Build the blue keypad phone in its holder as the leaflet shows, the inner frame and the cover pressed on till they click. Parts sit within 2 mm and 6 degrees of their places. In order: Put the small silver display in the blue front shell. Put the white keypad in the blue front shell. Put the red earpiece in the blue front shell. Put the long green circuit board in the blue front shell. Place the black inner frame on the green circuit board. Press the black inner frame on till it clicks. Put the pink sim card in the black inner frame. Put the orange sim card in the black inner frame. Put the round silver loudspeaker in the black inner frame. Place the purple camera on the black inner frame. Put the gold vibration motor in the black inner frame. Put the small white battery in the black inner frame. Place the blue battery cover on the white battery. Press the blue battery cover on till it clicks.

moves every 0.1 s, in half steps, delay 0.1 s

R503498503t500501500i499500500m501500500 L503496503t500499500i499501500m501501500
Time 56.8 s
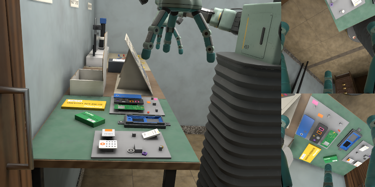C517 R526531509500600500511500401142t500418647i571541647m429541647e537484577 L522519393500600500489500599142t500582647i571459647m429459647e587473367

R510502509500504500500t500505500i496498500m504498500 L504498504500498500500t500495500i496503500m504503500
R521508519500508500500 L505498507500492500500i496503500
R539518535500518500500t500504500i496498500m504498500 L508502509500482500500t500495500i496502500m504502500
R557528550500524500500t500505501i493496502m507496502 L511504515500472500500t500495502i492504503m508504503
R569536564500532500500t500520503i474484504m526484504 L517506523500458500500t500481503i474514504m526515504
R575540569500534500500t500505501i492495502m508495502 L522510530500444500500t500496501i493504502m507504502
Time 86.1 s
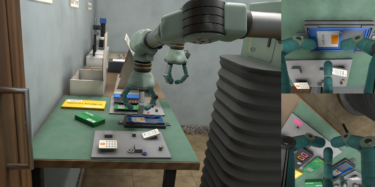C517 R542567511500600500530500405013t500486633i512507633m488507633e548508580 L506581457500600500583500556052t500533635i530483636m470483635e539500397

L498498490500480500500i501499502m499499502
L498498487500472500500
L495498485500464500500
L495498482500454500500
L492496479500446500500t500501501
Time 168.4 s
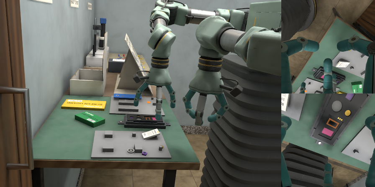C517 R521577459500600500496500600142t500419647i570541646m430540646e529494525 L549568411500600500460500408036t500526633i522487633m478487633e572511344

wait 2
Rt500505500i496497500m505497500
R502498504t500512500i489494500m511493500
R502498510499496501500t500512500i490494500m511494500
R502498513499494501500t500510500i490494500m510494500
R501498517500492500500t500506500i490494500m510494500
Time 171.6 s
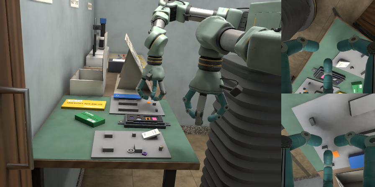C517 R519583498500600500426500567026t500479633i518510633m482510632e536490559 L549568411500600500460500408036t500526633i522487633m478487633e572511344

R500502545500474500500
R500504545500474500500
R501504544500476500500
R500504543500476500500
R501502538500478500500
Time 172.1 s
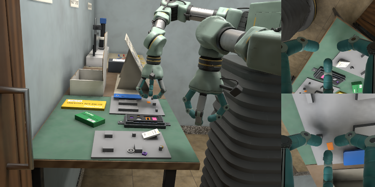C517 R518584507500600500415500553026t500479633i518510633m482510632e539489566 L549568411500600500460500408036t500526633i522487633m478487633e572511344

R499502534500480500500
R502500528500484500500
R501500525501486501500
R501500520501490501500
R501500517500492500500
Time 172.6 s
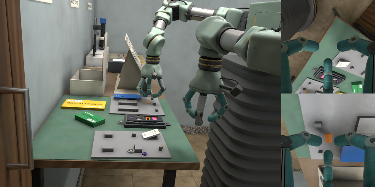C517 R518584514500600500409500542026t500479633i518510633m482510632e541489570 L549568411500600500460500408036t500526633i522487633m478487633e572511344

R501500511500494500500
R500498508
R502498504
R503498503499498501500
hold
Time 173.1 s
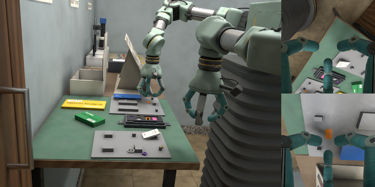C517 R518585515500600500408500539026t500479633i518510633m482510632e542489571 L549568411500600500460500408036t500526633i522487633m478487633e572511344

hold
R503498500500500500500
hold
R500502500
R500508500
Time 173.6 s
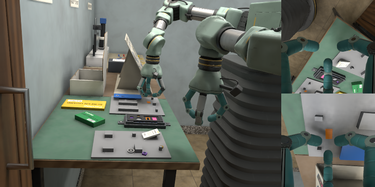C517 R518585515500600500408500538026t500479633i518510633m482510632e542489571 L549568411500600500460500408036t500526633i522487633m478487633e572511344

R500518500
R501526499
R501530499
R501530499
R501524501e496528496
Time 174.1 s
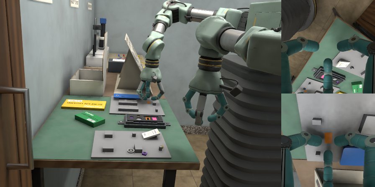C517 R517590515500600500408500539026t500479633i518510633m482510632e541493570 L549568411500600500460500408036t500526633i522487633m478487633e572511344

R501518501e499530501
Re500522503
R503504500500500500500
hold
hold
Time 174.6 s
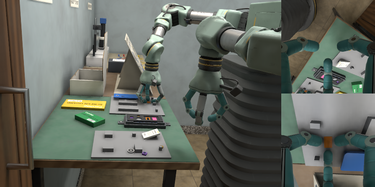C517 R517592515500600500408500538026t500479632i518510632m482511632e541496570 L549568411500600500460500408036t500526633i522487633m478487633e572511344

Rt500505500i496498500m504498500
hold
hold
Rt500500499i499499500m501499500
Rt500502499i497498498m504498498
Ri496497498
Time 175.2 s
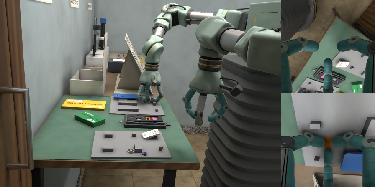C517 R517592515500600500408500538018t500484632i515509632m485509632e541496570 L549568411500600500460500408036t500526633i522487633m478487633e572511344

Rt500503499m504498498
hold
Ri496497498
hold
hold
R503494503
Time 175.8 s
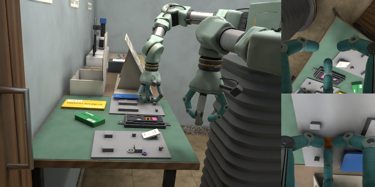C517 R517592515500600500408500538015t500484632i514509632m489507630e541496570 L549568411500600500460500408036t500526633i522487633m478487633e572511344

R503488503
R503478503
R501466499
R502458489
R501454472
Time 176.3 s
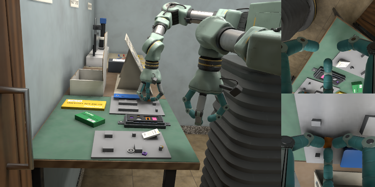C517 R517588515500600500408500538014t500484632i513510632m489507630e542493571 L549568411500600500460500408036t500526633i522487633m478487633e572511344

R503456439500502500500
R502460408t500504498i498495498m501499500
R503470379500504500500
R503478367500504500500
R504488359500506500500
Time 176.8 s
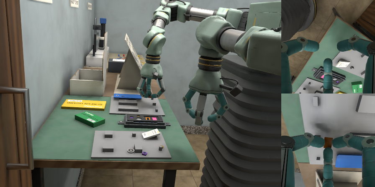C517 R517582498500600500408500540014t500484632i513509632m489506630e535490558 L549568411500600500460500408036t500526633i522487633m478487633e572511344

R503494361500506500500
R505498362
R505498371500504500500
R505498395
R503498425499504501500
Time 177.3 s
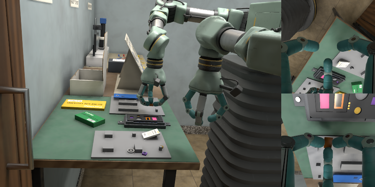C517 R518581469500600501410500543014t500484632i513509632m490506630e529492533 L549568410500600500460500408036t500526633i522487633m478487633e572511344

R502498459
R502498483
hold
hold
hold
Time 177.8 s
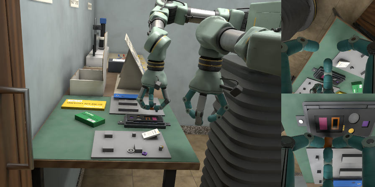C517 R518581465500600500410500544014t500484632i513509632m490506630e529493529 L549568411500600500460500408036t500526633i522487633m478487633e572511345

hold
R500502497500496500500
R497506489500494500500t500503498i499494498
R492514479500490500500
R487518472500488500500
R487520472500486500500
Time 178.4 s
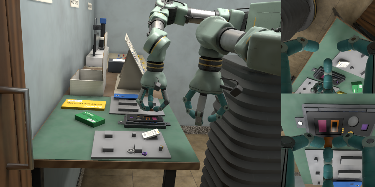C517 R517583463500600500409500541014t500484632i515508633m490506630e529495525 L549568411500600500460500408036t500526633i522487633m478487633e572511344

R489520474500488500500t500504498i496496497
R492518482
R497514492
R500510497
R501506501
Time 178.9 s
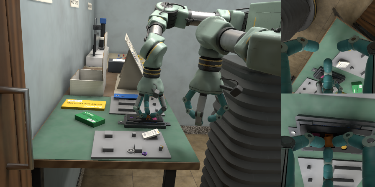C517 R515587459500600500406500535014t500485632i515509633m490506630e529498521 L549568411500600500460500408036t500526633i522487633m478487633e572511345

Rt500503498
Ri496496497m499501500
hold
Rt500502499
Rt500503498
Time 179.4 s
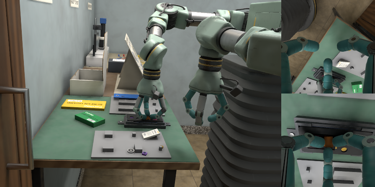C517 R515588459500600500406500535015t500485632i515509633m489506630e529498521 L549568411500600500460500408036t500526633i522487633m478487633e572511345

Ri495496497m501499500
Rt500502499i498498499
Rt500500499i500500501m501500500
Rt500498500i502501500m498501500
Rt500497500i503502500m496502500
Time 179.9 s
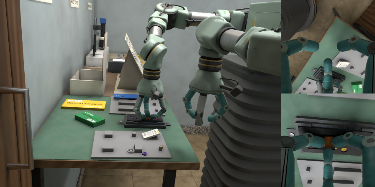C517 R515588459500600500406500535015t500484632i515509633m489506630e529498521 L549568411500600500460500408036t500526633i522487633m478487633e572511345

Rt500496500i504502500m495503500
hold
Rt500498500i503502500
hold
R501494501i503502501
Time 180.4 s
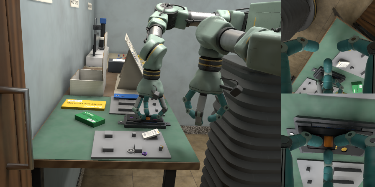C517 R514588459500600500406500535024t500480632i519511632m485509630e529498521 L549568411500600500460500408036t500526633i522487633m478487633e572511345

R501488501i501501501
R503478503
R503468503t500499500i499499500m499500501
R502464504i498499500m498501502
R502466504
R503476505
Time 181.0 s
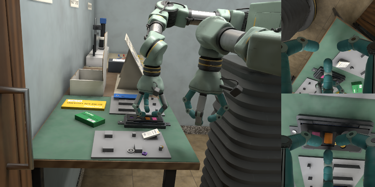C517 R514583459500600500406500535025t500479632i519511633m484509631e529495522 L549568411500600500460500408036t500526633i522487633m478487633e572511344

Rm499501501
R503492503
hold
hold
hold
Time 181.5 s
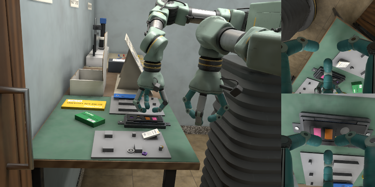C517 R515581459500600500406500535026t500479632i518511633m482510632e529494522 L549568411500600500460500408036t500526633i522487633m478487633e572511344

Rt500500501m499500501
Rt500493506i506503505m493504506
Rt500475515i522513514m477513515
Rt500456515i538522515m462522515
Rt500451508i545526508m455526508
Rt500463500i534520500m466520500
Rt500479497i519511497m481511497
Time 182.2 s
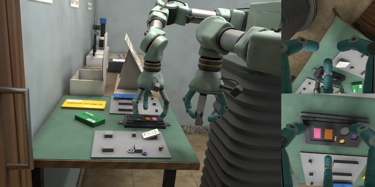C517 R514581459500600500406500535131t500427648i564537648m436537649e529494522 L549568411500600500460500408036t500526633i522487633m478487633e572511344

hold
hold
Rt500499500
hold
R503498505t500506501i496498500m503498500
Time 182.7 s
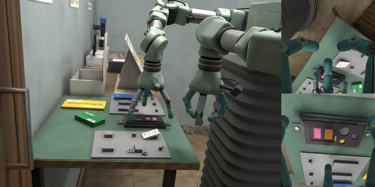C517 R515581459500600500406500535142t500418646i570541647m429541647e529494522 L549568411500600500460500408036t500526633i522487633m478487633e572511344

R509496511501500499500i496497500m504497500
R520492520503500497500i496497500
R533488532504500496500t500503500i496498500m504498500
R544486544507500493500i497498500m503498500
R551484551508500491500t500502500m503499500
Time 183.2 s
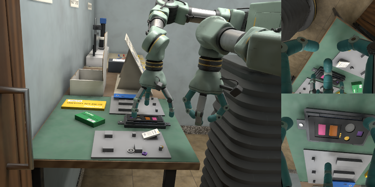C517 R518580463502600502406501535133t500425647i564537647m436537647e529492525 L549568410500600500460500408036t500526633i522487633m478487633e572511345

R553484552508500491500t500502500i495497501m505497501
R547484547507500493500t500516503i478487503m521488503
R538488536505500494500t500503500i494497501m505497501
R524500524t500498499i505503499m495503499
R513510512m488507497
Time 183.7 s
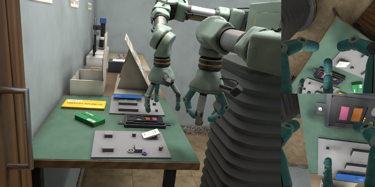C517 R527578471507600507407504535114t500431648i554531649m445532649e529489531 L549568411500600500460500408036t500526633i522487633m478487633e572511344

R506518505i509505498
R503522503
R501520501
R501516501
R503508503
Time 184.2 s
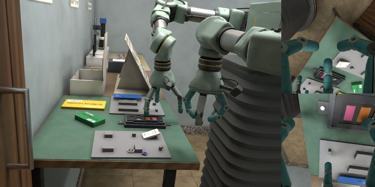C517 R527582472508599507407505535130t500427647i563536647m437537646e529492530 L549568411500600500460500408036t500526633i522487633m478487633e572511344

hold
hold
R506498502
hold
hold
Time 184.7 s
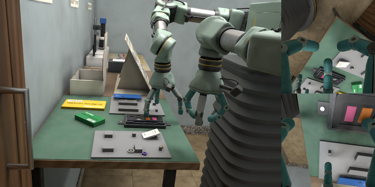C517 R528583472508599507407505535130t500427647i563536647m437537646e529492530 L549568411500600500460500408036t500526633i522487633m478487633e572511344

R504498501
hold
R506498502
hold
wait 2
R503498503
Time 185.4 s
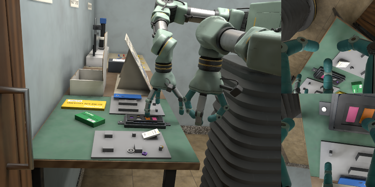C517 R528583472508599507407505535130t500427647i563536647m437537646e529492530 L549568411500600500460500408036t500526633i522487633m478487633e572511344

hold
R504494501
R503490503
R501482501
R499478499
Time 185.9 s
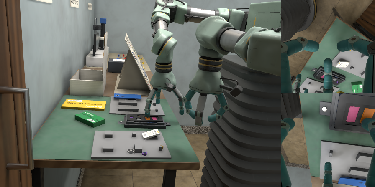C517 R528582472508599507407505535130t500427647i563536647m437537646e529492531 L549568411500600500460500408036t500526633i522487633m478487633e572511344

R489478488499500501500
R476480476496500504500
R462484464495500506500
R455488457492500509500
R451490453492500509500
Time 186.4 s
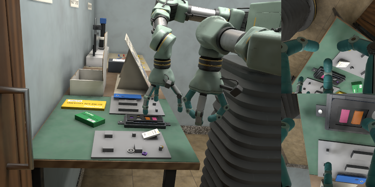C517 R523578467505600505407503535130t500427647i563536647m437537646e529490527 L549568411500600500460500408036t500526633i522487633m478487633e572511344

R453492453492500509500
R459492458493500507500
R468494469495500506500
R482496481
R493496493
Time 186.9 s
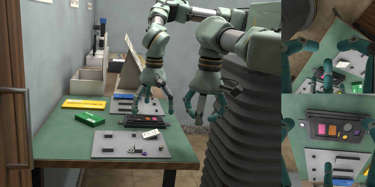C517 R515578459501600501406500535130t500427647i563536647m437537646e529491522 L549568410500600500460500408036t500526633i522487633m478487633e572511344

hold
hold
R510498509
R521498516501500499500
R537498525504500496500
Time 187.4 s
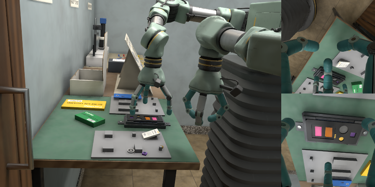C517 R515578459500600500406500535130t500427647i563536647m437537646e529491522 L549568411500600500460500408036t500526633i522487633m478487633e572511345

R549498533507500493500
R557498538508500491500
R558498541508500491500
R552498535505500491500
R541500529504500493500
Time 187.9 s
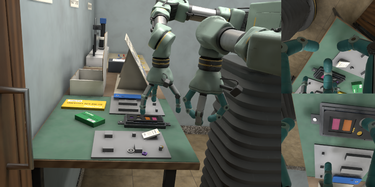C517 R525578465505600505406503535130t500427647i563536647m437537646e529489526 L549568411500600500460500408036t500526633i522487633m478487633e572511344

R527506518504500496500
R515512510
R507520504
R504522501
R503520503
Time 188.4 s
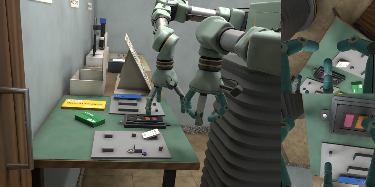C517 R529581468508599507406505535130t500427647i563536647m437537646e529491527 L549568410500600500460500408036t500526633i522487633m478487633e572511344

R500514503
R500508503
hold
hold
R500498503
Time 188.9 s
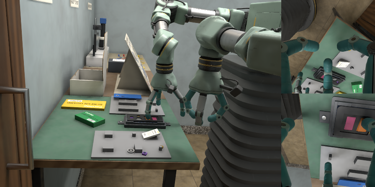C517 R529583468507599507406505535130t500427647i563536647m437537646e529493527 L549568411500600500460500408036t500526633i522487633m478487633e572511344

hold
R499498501
hold
R499496501
hold
